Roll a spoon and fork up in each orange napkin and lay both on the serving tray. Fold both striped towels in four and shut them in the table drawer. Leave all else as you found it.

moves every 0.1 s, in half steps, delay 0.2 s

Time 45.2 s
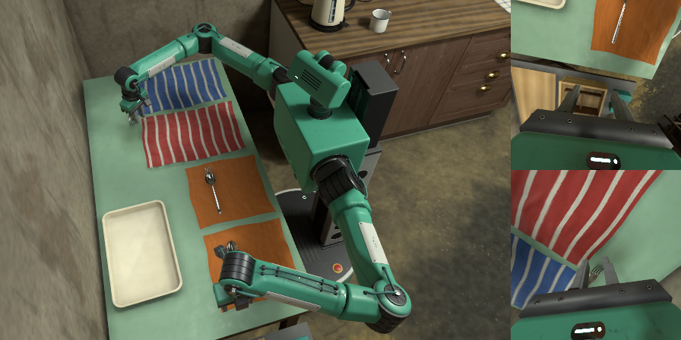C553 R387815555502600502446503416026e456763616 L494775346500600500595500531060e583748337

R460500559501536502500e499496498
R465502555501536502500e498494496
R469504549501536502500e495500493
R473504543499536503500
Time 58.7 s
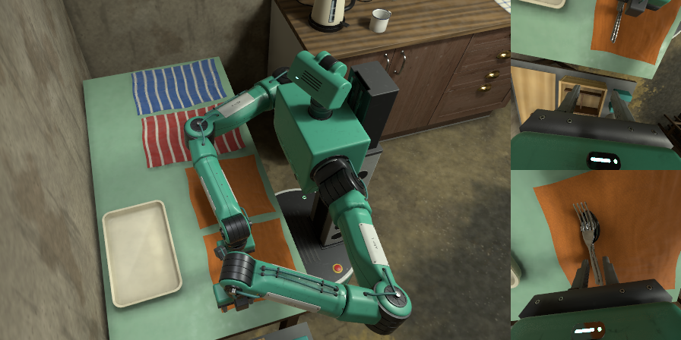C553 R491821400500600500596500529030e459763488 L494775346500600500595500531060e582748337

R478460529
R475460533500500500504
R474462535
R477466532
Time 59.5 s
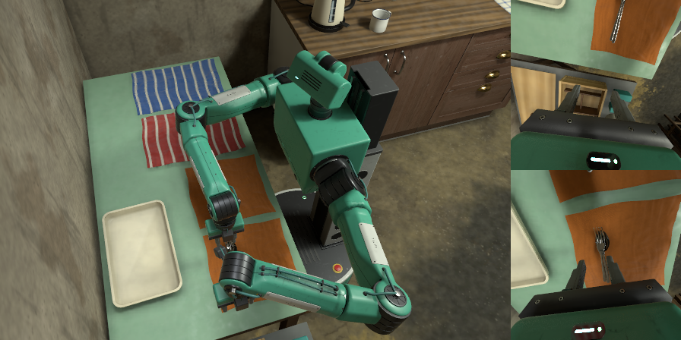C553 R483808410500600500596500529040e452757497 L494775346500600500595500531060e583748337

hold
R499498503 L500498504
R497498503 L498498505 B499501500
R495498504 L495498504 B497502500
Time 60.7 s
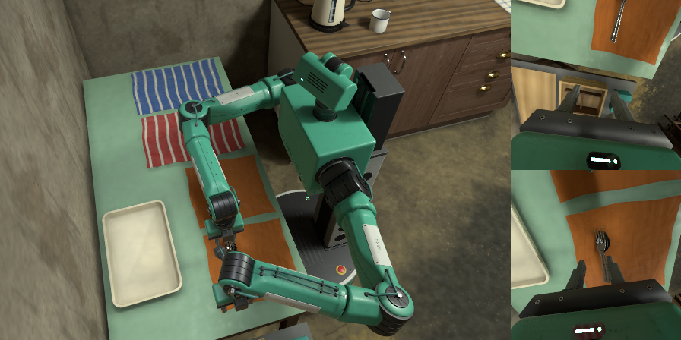C553 R483808409500600501596500529040e455757498 L494776346500600500595500531060e583744335

R477498512 L477498512 B490509500
R476498515 L475498513 B490509500
R474498516 L476498515 B489510499
R473498514 L473496514 B488510500
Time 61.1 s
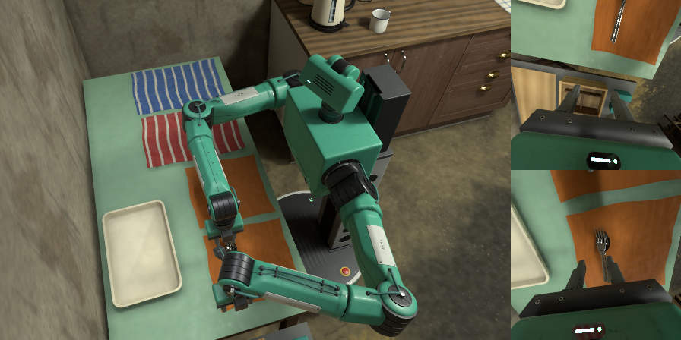C553 R482808409500600500596500529040e458757499 L493776346500600500595500531060e584741334

R472498515 L470496516 B488511500
R472498515 L472498517 B488511500
R470498516 L470498517 B487512499
R468498516 L468498516 B487512500
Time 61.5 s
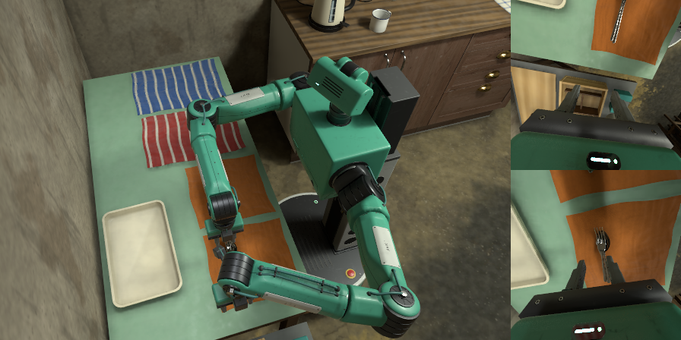C553 R482808409500600500596500529040e462757500 L493775346500600500595500531060e584737332

R469496518 L470496517 B487512500
R468498516 L470498517 B487511500
R468500516 L470500516 B487512499
R470498517 L468498516e464482512 B487512500
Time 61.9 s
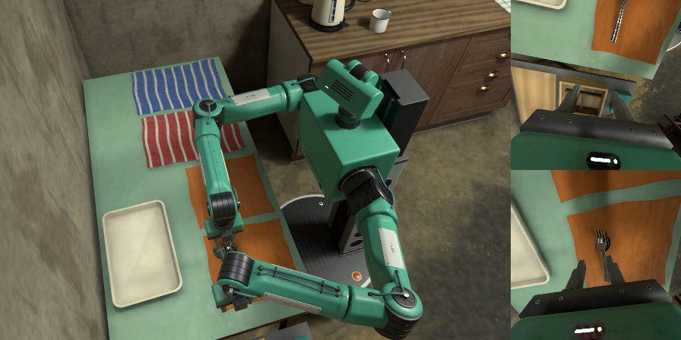C553 R482808409500600500596500529040e467757501 L493775346500600500595500531060e584735331

R470498516 L468496516e464480513 B487512500
R472498515 L472498517 B487511500
R470498517 L472498517 B487511500
R472498517 L472498515 B488511500
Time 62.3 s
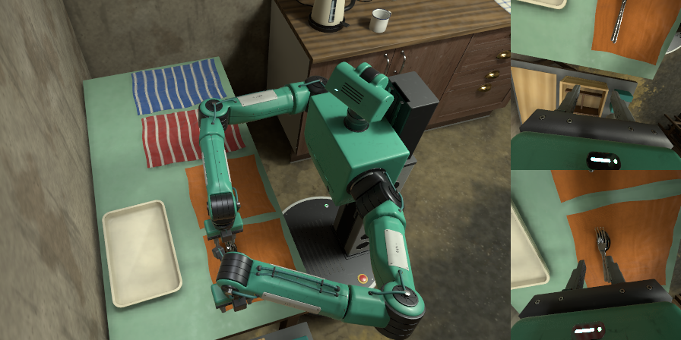C553 R482808409500600500596500529040e472758502 L493775346500600500595500531060e584731330

R473498514 L472498517 B488510500
R473498514 L473498514 B489510500
R474498516 L476498515 B489510500
R476498515 L478496514 B490509499
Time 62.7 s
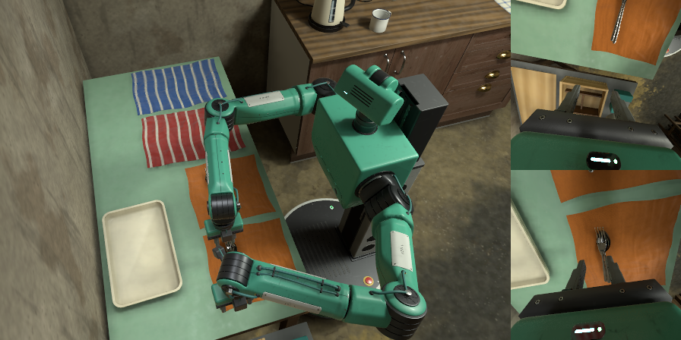C553 R482808409500600500596500529040e477758502 L493776346500600500595500531060e584730329

R479500512 L479498512 B491508499
R481498511 L480496513 B492508500
R481498511 L481498513 B492507500
R484498509 L486498508 B493506500
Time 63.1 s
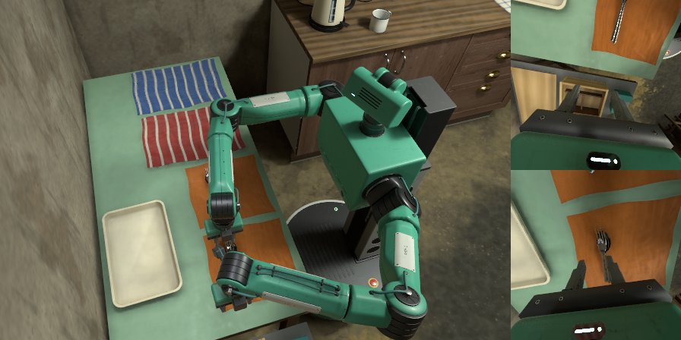C553 R482808409500600500596500529040e481758502 L493775346500600500595500531060e584729329

R487498510 L489498509 B494505500
R489498509 L489496509 B495505500
R492498506 L490498507 B495504500
R493498505 L493498505 B496503500
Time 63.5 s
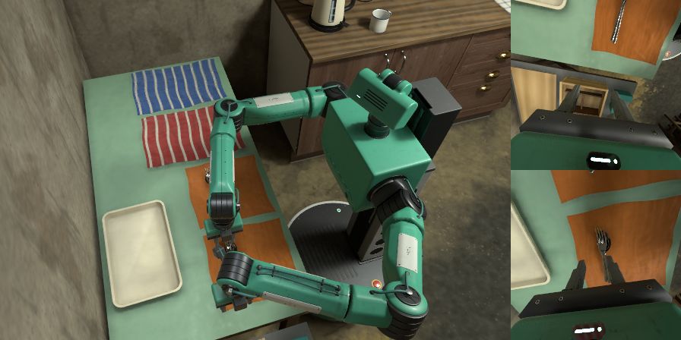C553 R482808409500600500596500529040e484758502 L493775346500600500595500531060e584729329

R495498504 L496498506 B498502500
R498498505 Le490494507 B499501500
hold
hold
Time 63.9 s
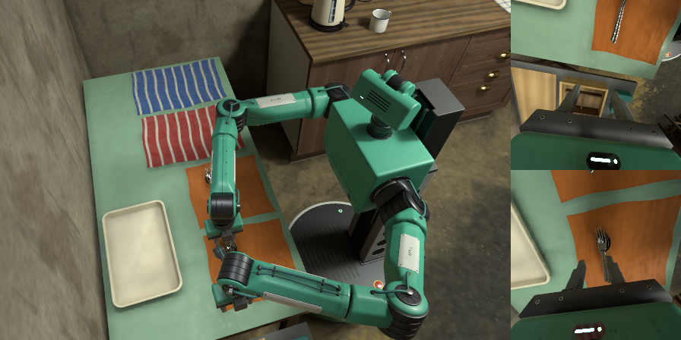C553 R482808409500600500596500529040e485758502 L493775346500600500595500531060e584728329

hold
hold
hold
hold
hold
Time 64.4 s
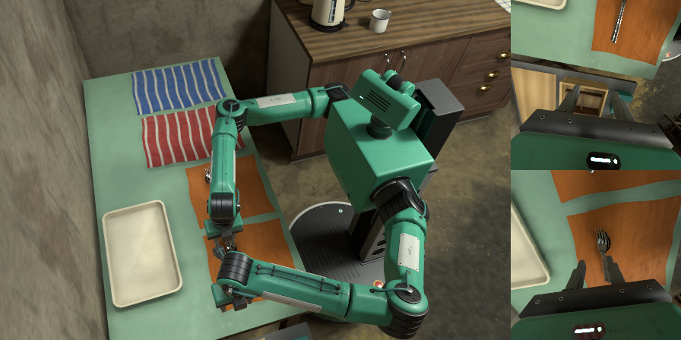C553 R482808409500600500596500529040e485758502 L493775346500600500595500531060e585728329

R506498499497500497500
R513498494492498492500e499502503
R520498491491498489500e499502503
R525496487486498484500e498502505
R533494481480498480500e496506511
R538490477476498476500e495508513
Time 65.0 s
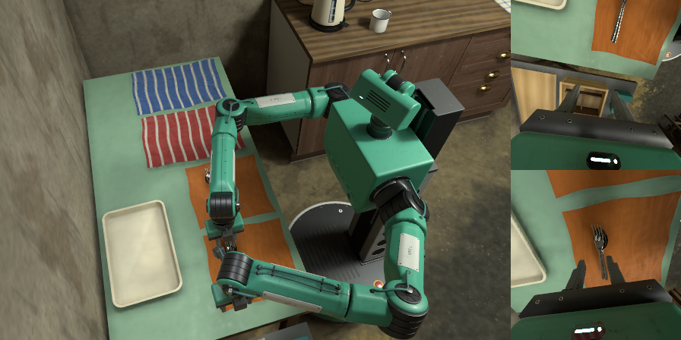C553 R485808407506600495595495530040e485758504 L493775346499600500595500531060e585728329

R544484472472498471500e495506513
R546476466468500468500e495504518
R549466463465502465500e494504522
R548454461463506460500e494510520
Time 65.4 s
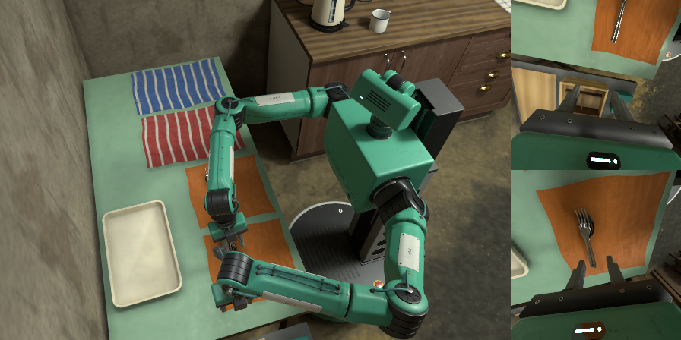C553 R493806402525594478593483533040e484759507 L493776346500600500595500531060e585728329

R544442461459510457500e493512523
R534428459456514456500e493508529
R524416461454520455500e493508534
R507406462455526452500e493512534
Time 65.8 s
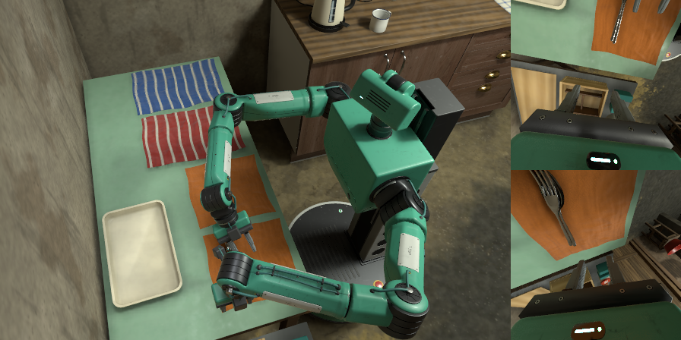C553 R502796393547574453587466535040e482759513 L493775346500600500595500531060e585728329

R489398465456532449500e494510536
R467396471458540449500e494510536
R443400479462546449500e495510537
R421408489467550449500e495512539
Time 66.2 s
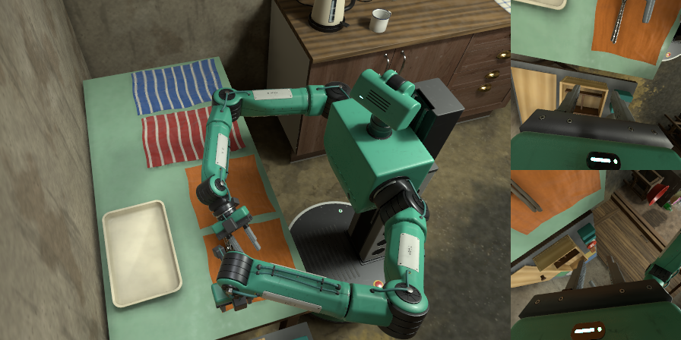C553 R503776385554537424579447531040e481760520 L493775346499600500595500531060e585728329

R400424500473556449500e495514539
R383446512480560445500e496516541
R372468526487562447500e497514538
R368496538498564446500
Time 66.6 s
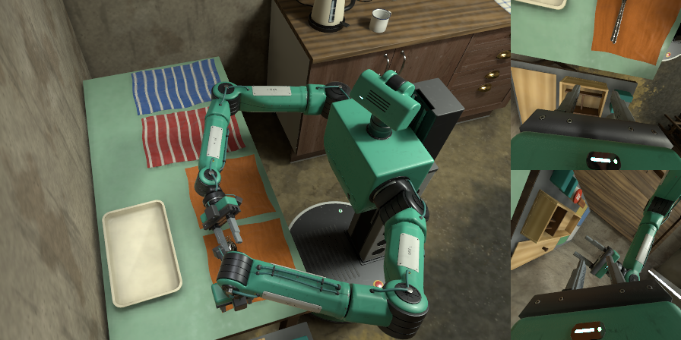C553 R485759382528502404564425517040e480761529 L493775346499600500595500531060e585727329

R369526551506564445500e499514538
R380550564513560446500e501512541
R396578576522556445500e501512537
R415594585530552443500e503506536
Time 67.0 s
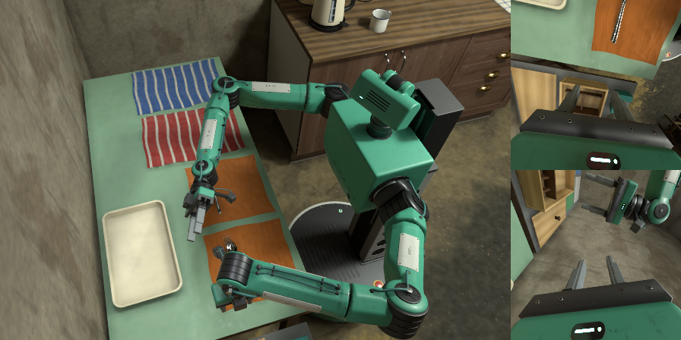C553 R460759389488498401538408497040e480762536 L493775346500600500595500531060e585728329

R441608594536546443500e504506538
R466614600540540443500e505500535
R485612609543536444500e505498537
R502610619543532444500e506504539
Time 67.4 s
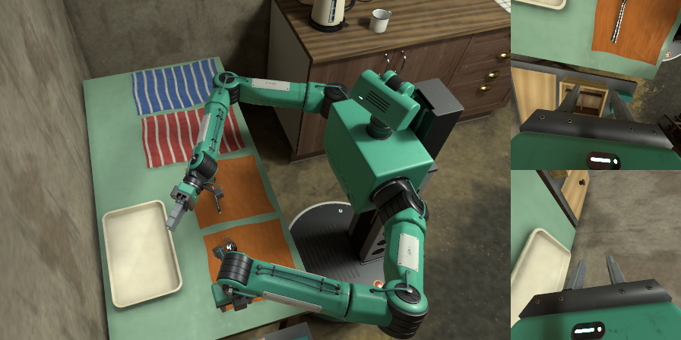C553 R441781408457534417487406468040e481765547 L493775346500600500595500531060e585728329

R512596626543528444500e507506541
R517580628541528445500
R517560628537528449500
R514544627532528453500
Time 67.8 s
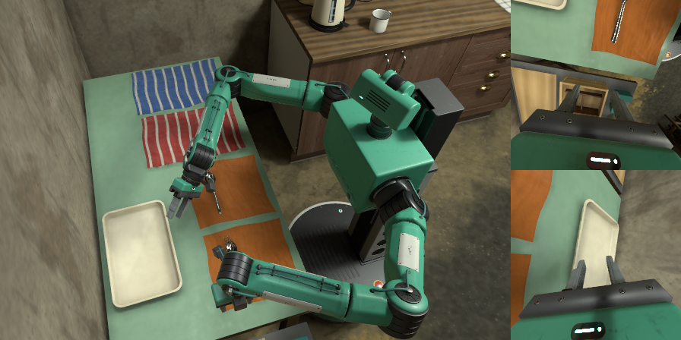C553 R441803433463573443445433450040e482765556 L493775346500600500595500531060e585727329

R510526622529528457500
R507512615527528462500e512504532
R506502607522526466500
R503498597518526472500
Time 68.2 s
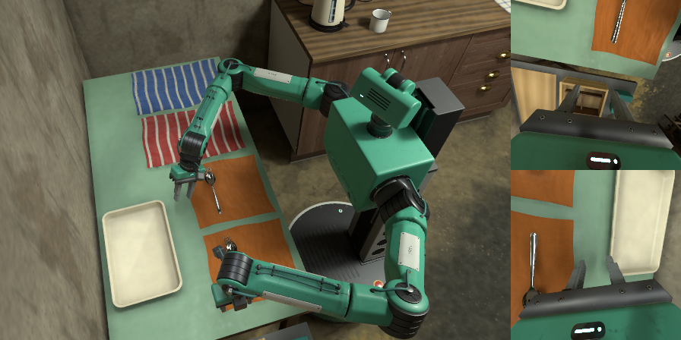C553 R443812458482593467418467453040e485764565 L493775346500600500595500531060e585728329

R504490583516522476500
R505492570513520479500
R503492556511516484500
R503492542510512487500
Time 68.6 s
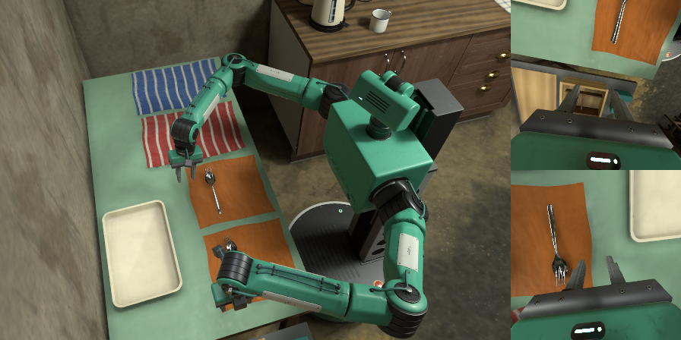C553 R444812477497598481407491465040e487764572 L493775346499600500595500531060e585728329

R504494529
R503496516503504497500
hold
hold
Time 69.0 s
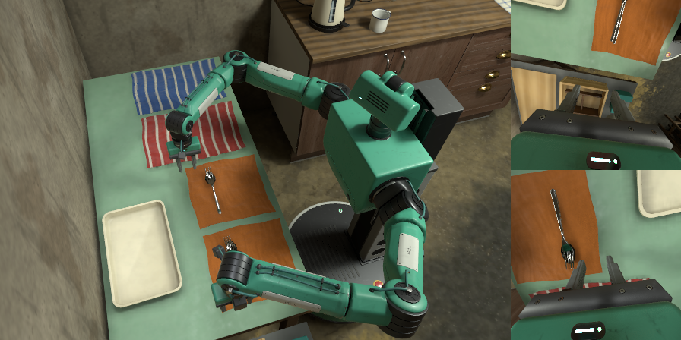C553 R445811485504599486404499471040e488764574 L493775346500600500595500531060e585728329

R502498499
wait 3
R502498499
hold
hold
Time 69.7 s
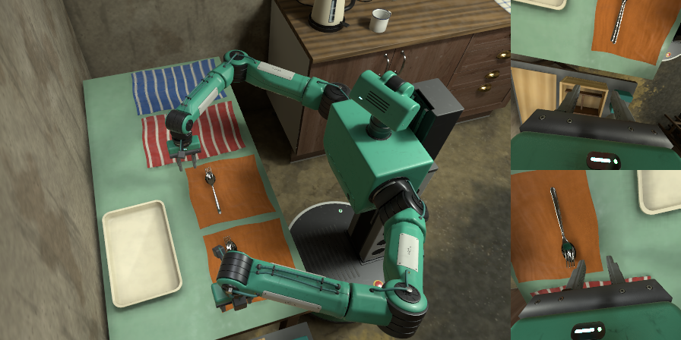C553 R445811485504599487404500472040e488764574 L493775346500600500595500531060e585728329

hold
R503500501 L496506521
R503502503 L490514542500500500497
R503504503503500501500 L485520555
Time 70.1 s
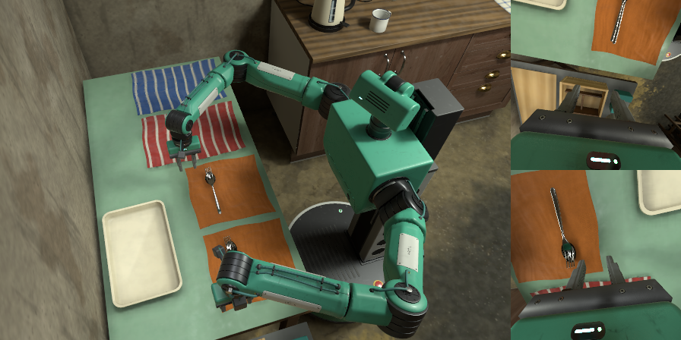C553 R445811485504599487404500472040e488764574 L493776347499600500595500531060e584729330

R503504503 L483520560e466496517
R504502500 L483524565e463494521
R505502502 L482526569502502499497e460498522
R505504502503500501500 L480528574e456500524
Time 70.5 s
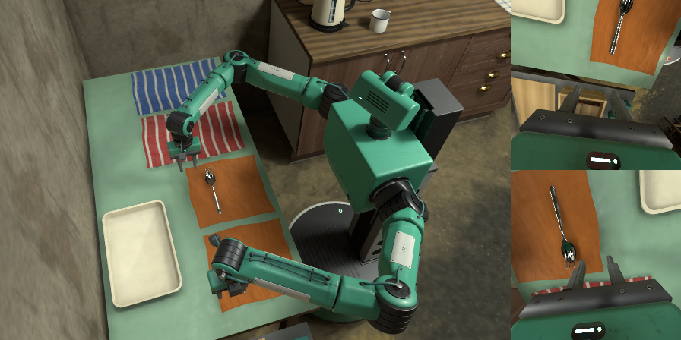C553 R445812485503599488404500472040e488764574 L489781359500600500595500531057e578728333

R503504503 L478528580503500501497e450502526
R505504502503498501500 L475532583e448502530
R506504504503500501500 L476534585e445502535
R505504502503500501500 L475532587e443504538
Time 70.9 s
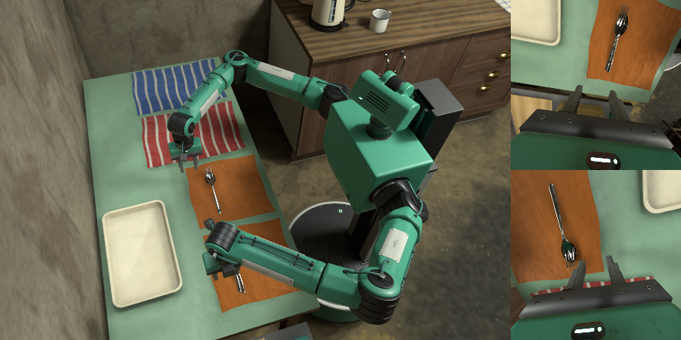C553 R446813485503599489404500472040e488764574 L483787375500600501595500530051e569727338

R505504502503500501497 L476532589500502500496e440508542
R505504502 L474534590e440508546
R505506502503500501500 L474536590e439508551
R505506502503500501500 L474534590503500501500e440510553
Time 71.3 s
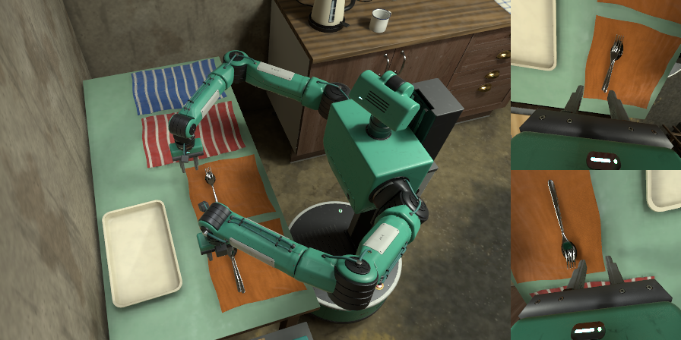C553 R447814486502600491404500472037e488764574 L478795394500600501596500529047e557728346

R507504501503500501500 L474534590503500501495e441514554
R507504501503500501500 L475534587e444518555
R505504502503500501500 L477532587e445518559
R505504502503500501500 L477530582e449520557
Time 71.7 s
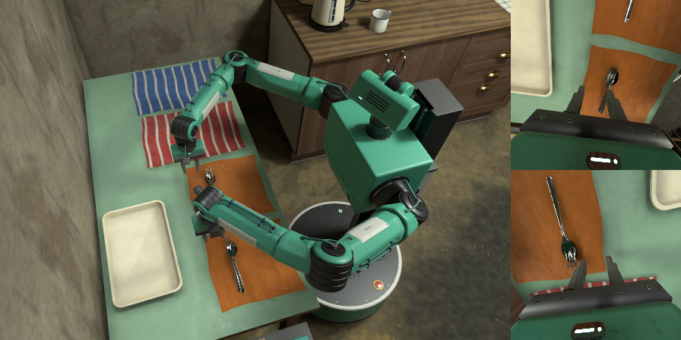C553 R447816486502600493404500472037e488764574 L471802413500600502596500529042e546730358

R504504500503500501500 L478530580503500501497e451522559
R504504500 L478528575e457522556
R504502500503500501500 L480528570e460522557
R504502500 L483524565e464522553
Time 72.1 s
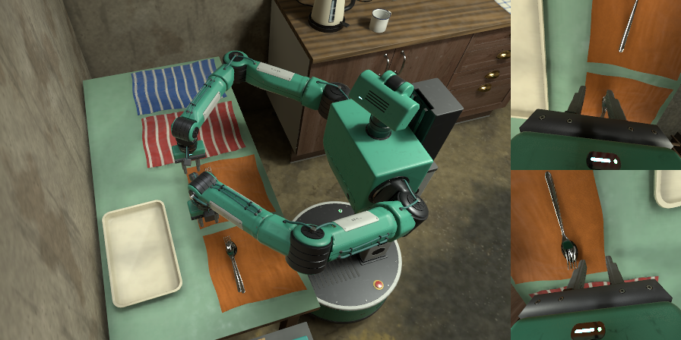C553 R448817487501600495404500472037e488765573 L466809430499600503596500529039e536733370

R506502499 L485522559501502502497e469524549
R506504499502500499500 L487522550e473524543
R504508500 L490524542e476524539
R504516500 L493530534e480524533
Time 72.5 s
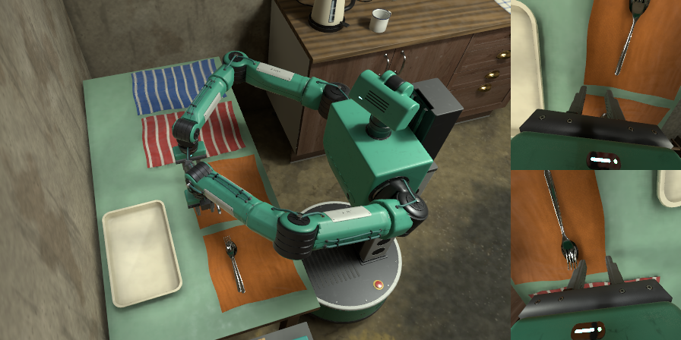C553 R449818487501600496404500472037e488765573 L462814442499600503596500528036e530737380

R504526500 L495536528e481526530
R506532499 L496540526e483528525
R506536499501500502500 L497544523e484532522
R504536500 L498544521e484532522
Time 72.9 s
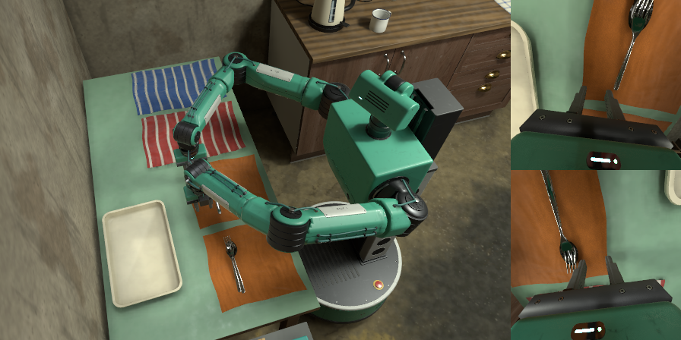C553 R449823487502600496404501472037e488767573 L460822449499600503596500528036e526741386

R504532500 L500540520e486530522
R504518500 L501524513
hold
R504498498
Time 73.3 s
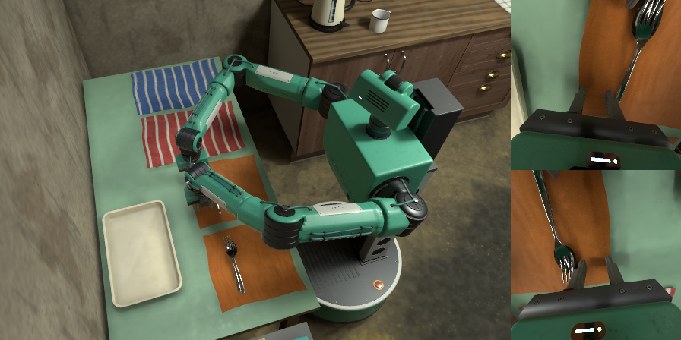C553 R449830487501600497404500472037e488769574 L460830453499600503596500528036e524746389

hold
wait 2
L503498497
R501498497 L502498495
L502498495
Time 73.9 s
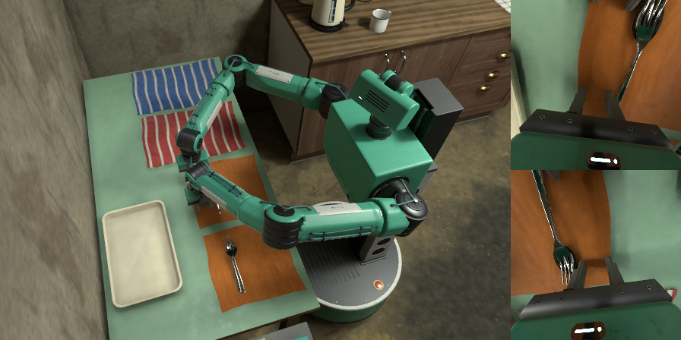C553 R450830487501600497404500472037e488770574 L460830453499600503596500528036e524746389

hold
hold
hold
R504502500 L502502499
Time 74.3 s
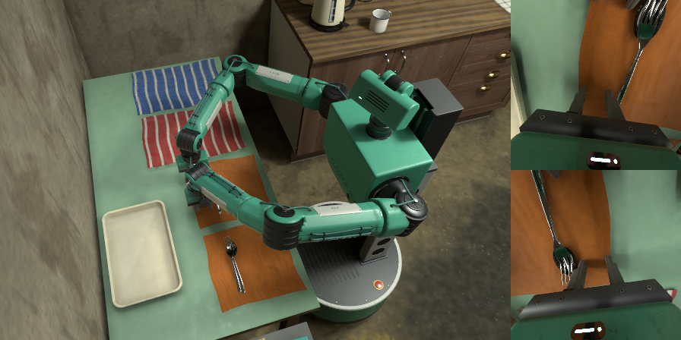C553 R449830487501600497404500472037e488770573 L460830452499600503596500528036e524746389

R504506498 L499508498
R502508499 L497510497
R502508499 L497508497
hold
hold
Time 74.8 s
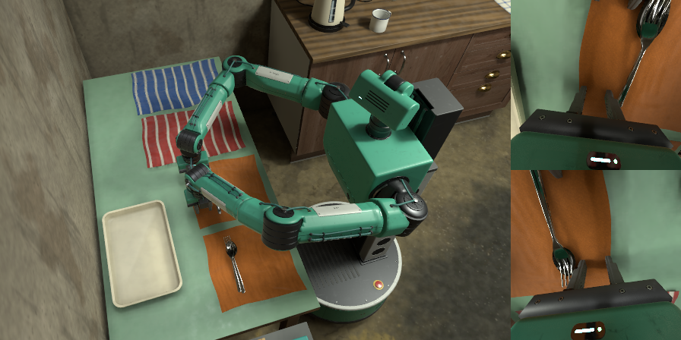C553 R450832487501600497404500472037e488770573 L459832452499600503596500528036e523748389

R502500499500500500497
R502500499500500500509
hold
hold
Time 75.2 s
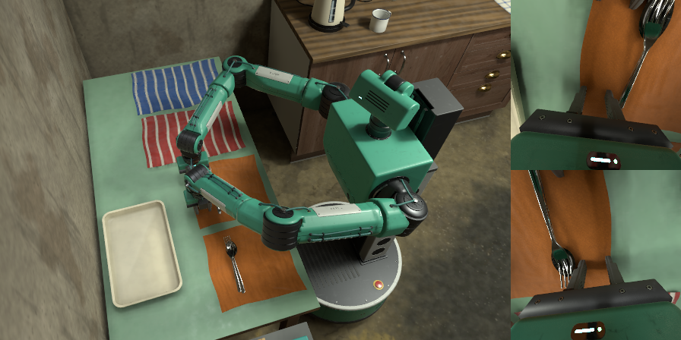C553 R450832487501600497404500472035e488770573 L459832452499600503596500528036e523748389

hold
R504504498 L502502499
R504506498 L502506499
hold
R502508499
hold
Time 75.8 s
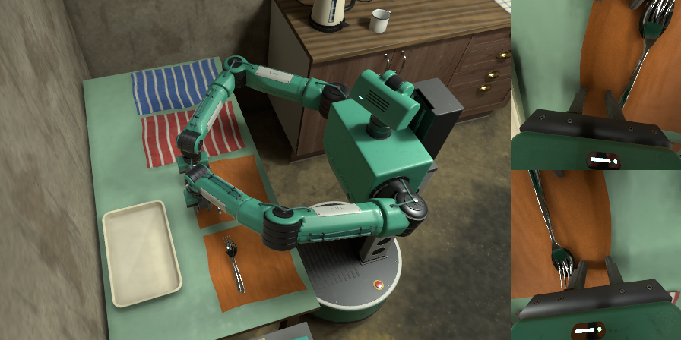C553 R450832487500600497404499472036e488771573 L459832452498600503596501528036e523748389

hold
R504506498499500498496 L504506500501500497496
R504506500
R504506500500500500495 L506506499502500499494
R507506501 L509506500502500499494
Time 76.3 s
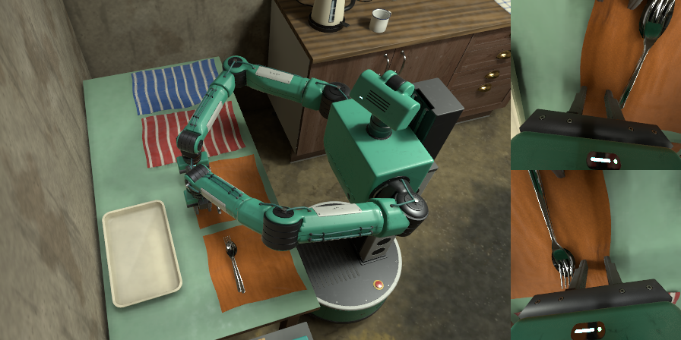C553 R450832487501600496404499472032e488771574 L459832452499600503596501528032e523748389

R507506501501500497494 L509504500501500497494
R507506501 L509504500499500498494
R507506501500500500494 L509504500500500500494
R510506502500500500500 L510504502502500499494
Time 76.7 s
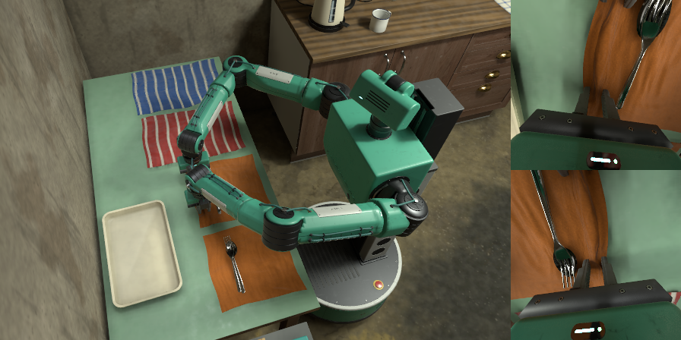C553 R450832487501600497404500472022e488771574 L459832452499600503596501528020e523748389

R510506502499500498495 L509504500501500497494
R509506500 L509504500499500498495
R509506500502500499496 L509504500500500500496
R509506500502500499500 L509504500
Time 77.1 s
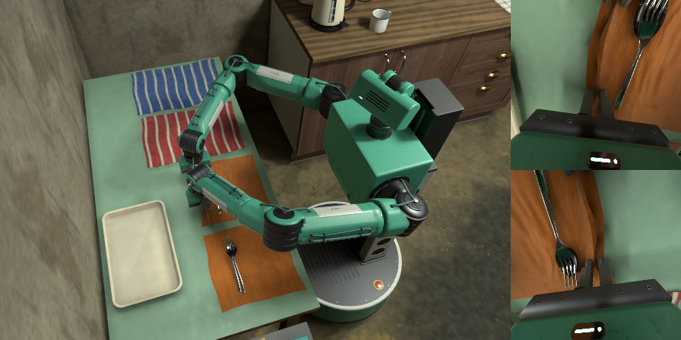C553 R451832488501600496404499472012e489771575 L461832453499600503596500528009e523748389

R507504501502500499497 L509504500501500497497
R507504501
R507504501 L506502499
R507504501499500498500 L506502499500500500500
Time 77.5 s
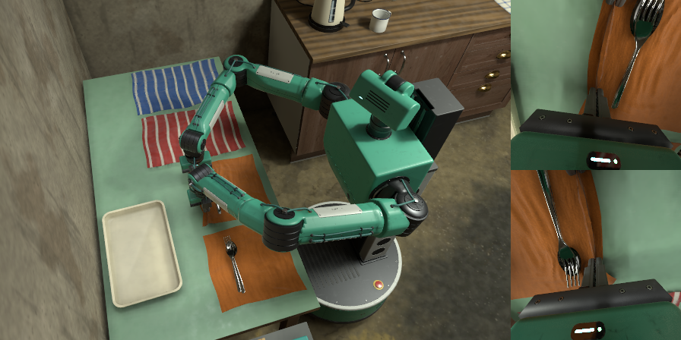C553 R452832488500600497404499472002e489771575 L462832453499600503596500528002e524748388

hold
hold
hold
R504496500500500504500 L506496499500500504500
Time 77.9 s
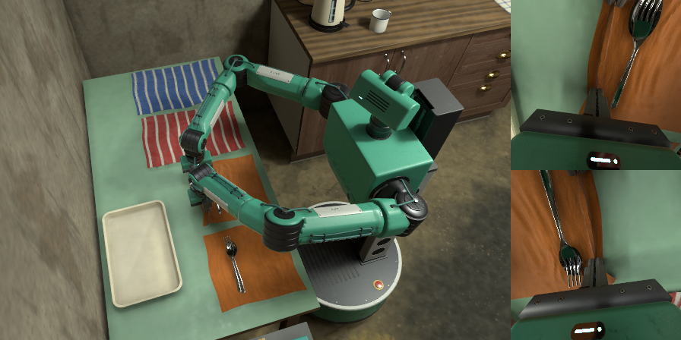C553 R453832488501600496404500472002e489771575 L462832453499600503596500528002e524747388

R507488501498500510500 L509488500497500508500e506480499
R507480501497500512500 L511480500497500512500e509468500
R507476501495500513500 L509476500496500515500
R506478499497500512500 L509478500495500513500
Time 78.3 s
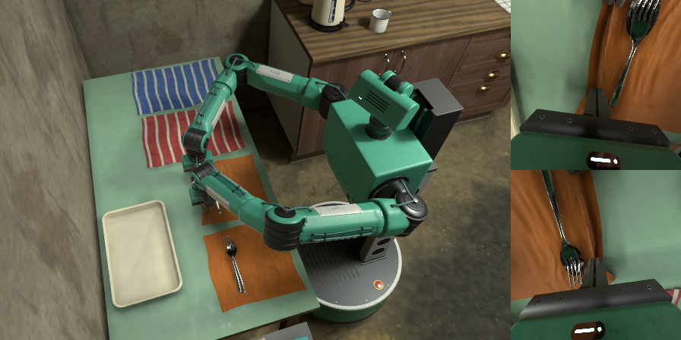C553 R453830488496600495404494472002e490770578 L463831454494600502596505528002e525743388

R507480501497500512500 L509480500497500512500
R510482502498500514500 L512484501497500512500
R514484502496500517500 L513484501496500515500
R514484502495500519500e512492523 L517486504493500518500
